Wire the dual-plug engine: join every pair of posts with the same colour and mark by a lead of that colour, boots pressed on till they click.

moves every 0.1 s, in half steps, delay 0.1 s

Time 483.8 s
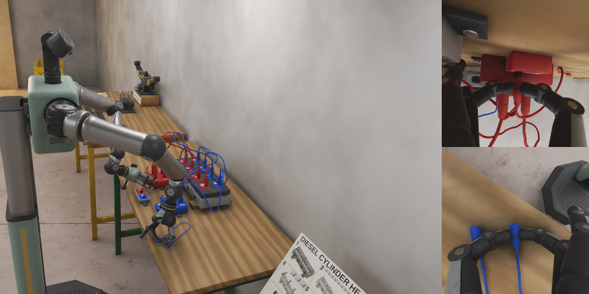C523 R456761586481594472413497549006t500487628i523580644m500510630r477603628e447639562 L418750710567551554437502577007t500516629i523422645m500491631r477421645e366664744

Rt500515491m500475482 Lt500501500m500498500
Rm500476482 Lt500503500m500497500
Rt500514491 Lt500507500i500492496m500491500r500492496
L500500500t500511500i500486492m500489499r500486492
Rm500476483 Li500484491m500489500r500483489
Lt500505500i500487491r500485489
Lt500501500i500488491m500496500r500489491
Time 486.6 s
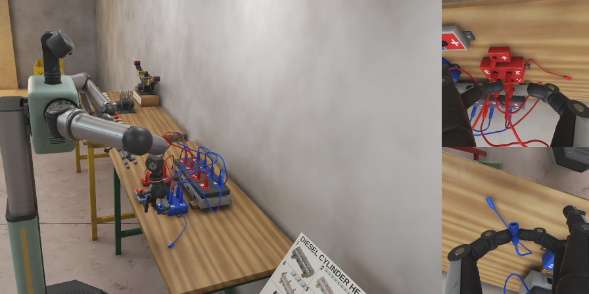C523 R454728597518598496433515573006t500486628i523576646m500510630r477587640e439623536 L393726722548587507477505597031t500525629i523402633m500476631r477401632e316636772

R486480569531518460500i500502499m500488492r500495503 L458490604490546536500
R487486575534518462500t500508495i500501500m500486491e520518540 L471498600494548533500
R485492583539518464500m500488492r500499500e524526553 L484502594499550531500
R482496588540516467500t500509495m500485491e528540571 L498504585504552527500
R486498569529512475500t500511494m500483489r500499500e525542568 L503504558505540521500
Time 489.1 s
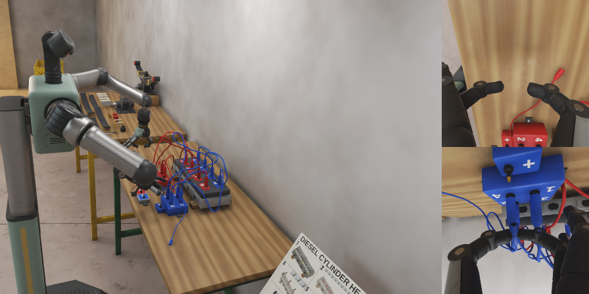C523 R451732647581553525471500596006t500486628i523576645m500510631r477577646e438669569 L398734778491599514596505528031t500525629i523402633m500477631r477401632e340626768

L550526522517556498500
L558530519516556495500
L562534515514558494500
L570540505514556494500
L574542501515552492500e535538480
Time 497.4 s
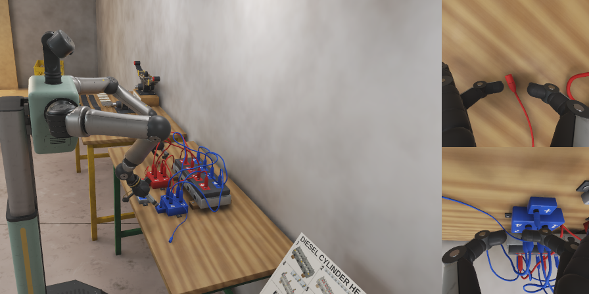C523 R443737629553580529446505584020t500479628i523603629m500517629r477602629e450624571 L427750784518593533587501450031t500525629i523402633m500477631r477401632e355636761

R513492450469466515500t500499501e480470410
R522496437460460520500r500501499e479486412
R531500430456458522500e478494427
R538506429456460524500e487510457
R545512433455464526500e495516484
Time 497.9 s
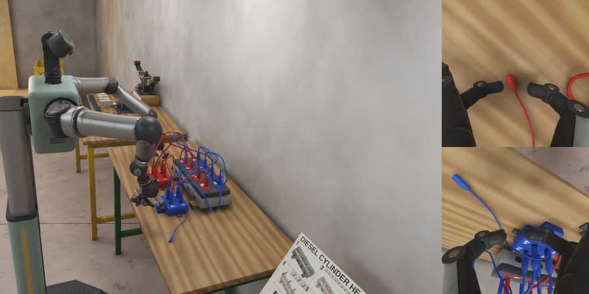C523 R448736613530594514419517557024t500478629i523603629m500520631r477603629e445619549 L427750784518593533587501450031t500525629i523402633m500477631r477401632e356636761

R551518434454466530500e508528515
R554524438453470534500e516538542 Le504504497
R553530442453472534500e525538577
R553546447453472534500
R548552457458476528500
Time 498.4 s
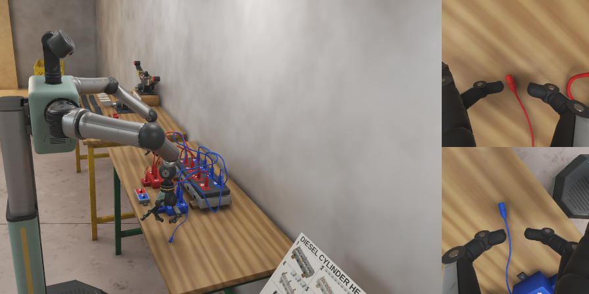C523 R462743595501597477403506524024t500478629i523603629m500520631r477603629e447626554 L427750784518593533587501450031t500525629i523402633m500477631r477401632e355636761

R529550475474484515500
R511538488487492507500
R502520492
hold
hold
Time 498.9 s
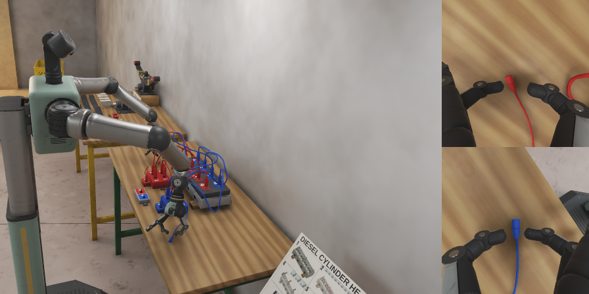C523 R468753590492591460401498513024t500478629i523603629m500520631r477603629e449635573 L427750784518593533587501450031t500525629i523402633m500477631r477401632e355636761

hold
L490504497496490503500
L480514494494480503500
L485532494495484502500
L491546495
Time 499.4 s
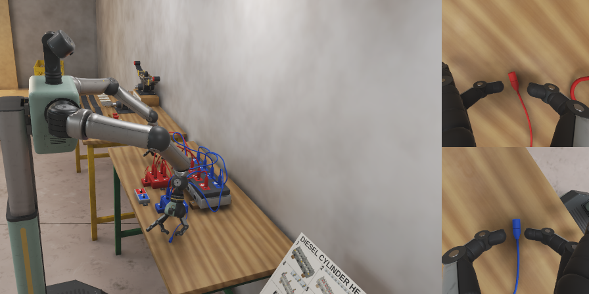C523 R468753590493591460401498513024t500478629i523603629m500520631r477603629e449635573 L424753784513594532591501458031t500525629i523402633m500477631r477401632e356637761

L496540498
L498528499
L498518499
L496514498r500501501
Lr500501501
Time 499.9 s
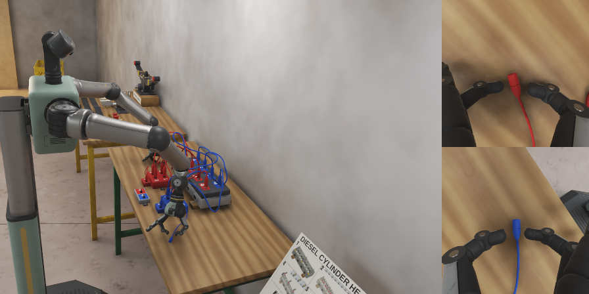C523 R468753589493592460401498513024t500478629i523603629m500520631r477603629e449635573 L425761783512594532591502459031t500525629i523402633m500477631r477398630e359643758

R497498501 Lt500498500m500502500r500500499
L494508499t500495500m500505500
hold
Lm500505500
Lm500505500
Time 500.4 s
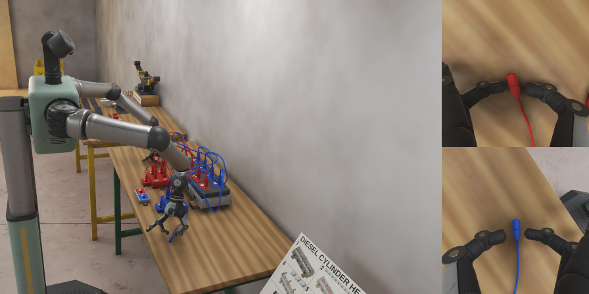C523 R468753589493592460401498513024t500478629i523603629m500520631r477603629e449635573 L425761783512594532591503459024t500522628i523402633m500481631r477397629e360644757

Lt500498501m500505500
Lt500497501m500505500
Lm500505500
Lt500496500m500505500
L493508501t500496500m500505500
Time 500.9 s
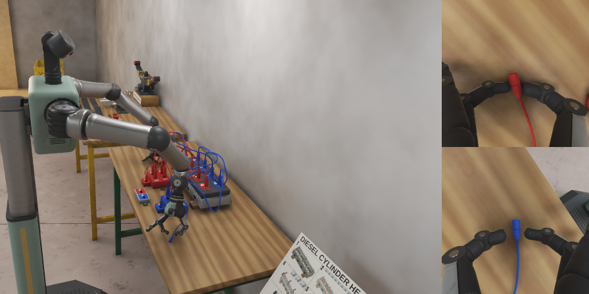C523 R468753589493592460401498513024t500478629i523603629m500520631r477603629e449635573 L425761783512594532591503459014t500519629i523402633m500487631r477397629e360644757

Lt500496500m500505500
Lt500497498i500496496m500508495r500501501
Lt500487492i500498499m500522483r500503503
Lt500479484i500501501m500532469r500506505
Lt500478483i500504503m500533467r500509508
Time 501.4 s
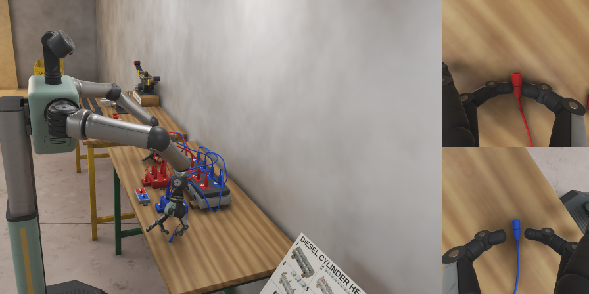C523 R468753589493592460401498513024t500478629i523603629m500520631r477603629e449635573 L425761783511594532591503459007t500516627i523402633m500491630r477397629e360644757

Lt500477484i500507505m500534467r500508507
Lt500478486i500507505m500534468r500506505
Li500507505r500508507
Li500507504m500535467r500509507
L494502499t500480487i500506504m500534469r500510508
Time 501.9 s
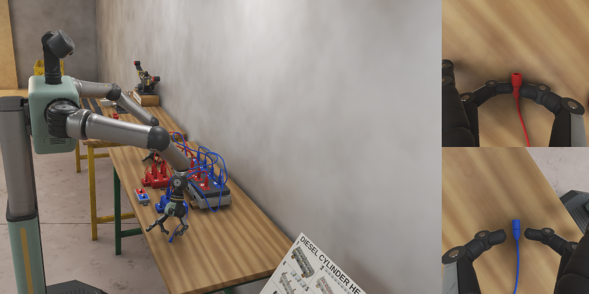C523 R468753589493592460401498513024t500478629i523603629m500520631r477603629e449635573 L424761783511594532591504459005t500514626i523410639m500491630r477398630e360644757

L484484496497496494500t500482489m500531473r500508507
L470462488494492494500t500484491i500504502m500529476r500506505
L445440475486478497500t500485491i500502501m500528477r500506505
L424428459478464502500t500487494i500502501m500524482r500507505
L418434445472456506500t500490496i500504502m500520487
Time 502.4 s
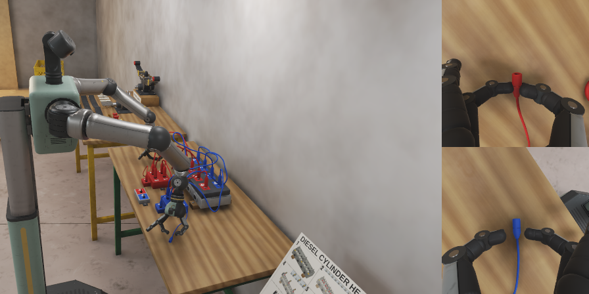C523 R468753590493591460401498513024t500478629i523603629m500520631r477603629e449635573 L416752780508596526595500470006t500514627i523417643m500491630r477406636e352638762

L423446436468452505500t500491496i500503502m500519487r500506504e445474523
L435456436467450503500t500489494i500502501m500521484e447482519
L445462432466448500500t500487492m500523482r500503502e446490516
L453468427465448497500t500486491i500499499m500524480
L461470425464448495500t500486492i500499499
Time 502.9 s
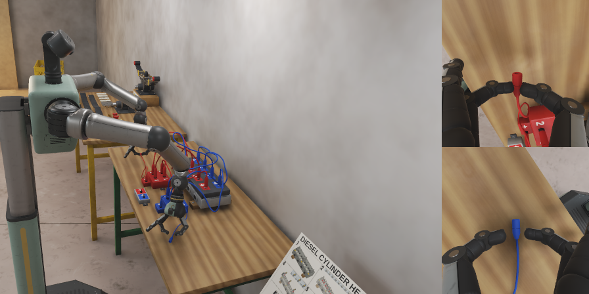C523 R468753590493591460401498513024t500478629i523603629m500520631r477603629e449635573 L398739762501600499599499515006t500515628i523419644m500491631r477413641e335632769

L466474423466448491500i500500499m500524481r500500499
L477474420468450488500i500502500r500499499
L484478415468450483500i500503501r500500499
L493480412470452480500i500503501r500504502
L502484408472452476500
